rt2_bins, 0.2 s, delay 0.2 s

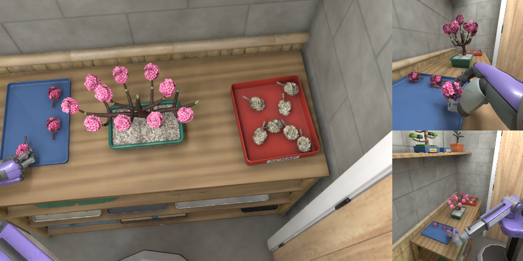R 639 140 804, 60 -42 -68, -32 -91 28, 42, tips 16 19 122, 23 76 124, 6 76 124, -8 28 66, -17 30 58. Base. Camera 9 -212 2053, 36 -15 -92, -39 -92 0

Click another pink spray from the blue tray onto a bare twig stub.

0 139 114 155 128 143 128 181 128 128 128 128 128 128 128 127 127 128 128 127 128 128 128 128 128 128
